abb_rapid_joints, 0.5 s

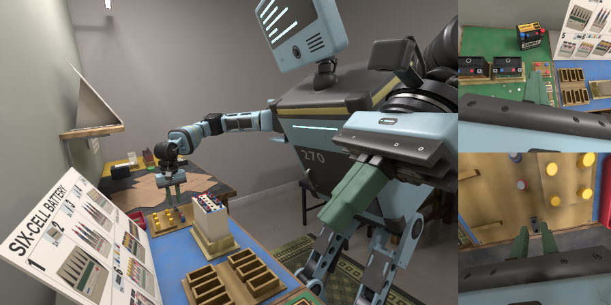R joints 118 56 -103 90 -89 78 -56, 540 -367 45, 0 0 -100, 100 0 0, 22. L joints 142 82 -95 128 80 -66 36, 496 342 284, 69 -17 -70, -24 -97 0, 0. Torso joints 406. Base. Camera 674 485 408, -41 -88 -22, -89 44 -10
T_ROB_R: MoveAbsJ [118.2,55.9,-103.1,90.0,-88.9,78.1,-56.2], vmax, fine, tool0;
T_ROB_R: g_MoveTo 22.3;
T_ROB_L: MoveAbsJ [142.4,82.3,-94.8,128.2,80.3,-66.1,36.2], vmax, fine, tool0;
T_ROB_L: g_MoveTo 0.0;
Set_torso [405.9];
Set_base [0.0,0.0,0.0];

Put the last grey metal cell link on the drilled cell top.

T_ROB_R: MoveAbsJ [117.2,55.7,-103.3,89.9,-89.6,76.9,-56.0], vmax, fine, tool0;
T_ROB_L: g_MoveTo 0.5;
Set_base [0.1,0.0,0.0];
